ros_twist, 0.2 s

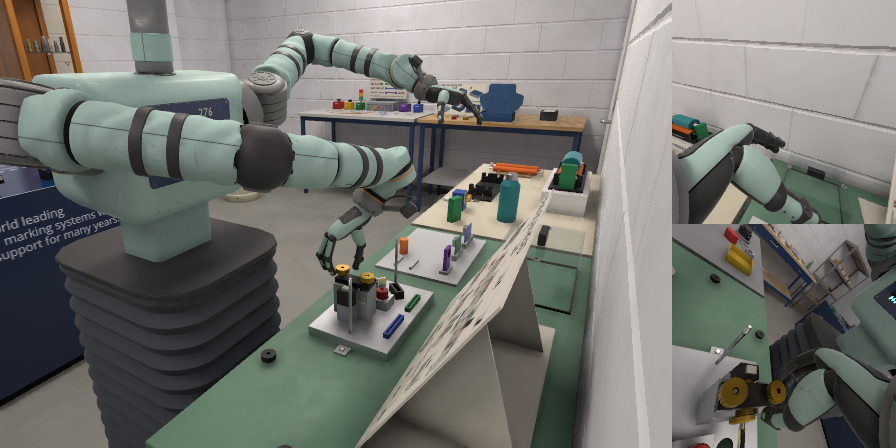R 319 118 110, -2 2 -100, -65 -76 0, 34, tips 13 16 104, 20 63 105, 5 63 105. L 408 513 340, 49 -59 -64, -77 -64 0, 81, tips 13 9 104, 18 -86 105, 4 -88 105. Base. Camera 682 -500 469, -49 80 -36, 86 52 -2

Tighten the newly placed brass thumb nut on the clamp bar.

right_twist: {linear: {x: -0.005, y: -0.005, z: -0.004}, angular: {x: 0.01, y: -0.04, z: 1.92}}
right_gripper: {position: 0.034}
right_thumb: {thumb_x: 0.000, thumb_y: 0.000, thumb_z: 0.000}
right_index: {index_x: 0.000, index_y: 0.000, index_z: 0.000}
right_middle: {middle_x: 0.000, middle_y: 0.000, middle_z: 0.000}
left_twist: {linear: {x: -0.002, y: 0.000, z: 0.000}, angular: {x: 0.00, y: 0.00, z: 0.00}}
left_gripper: {position: 0.081}
left_thumb: {thumb_x: 0.000, thumb_y: 0.000, thumb_z: 0.000}
left_index: {index_x: 0.000, index_y: 0.000, index_z: 0.000}
left_middle: {middle_x: 0.000, middle_y: 0.000, middle_z: 0.000}
cmd_vel: {linear: {x: 0.000, y: 0.000}, angular: {z: 0.00}}
